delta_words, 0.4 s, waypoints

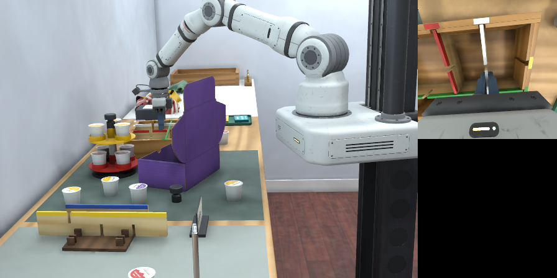R -193 457 1980, 1 100 0, 0 0 100, 4. Base. Camera 509, -1 25 97, 100 3 0

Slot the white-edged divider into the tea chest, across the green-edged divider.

R down 7 ccw 1 close 4 B500500500
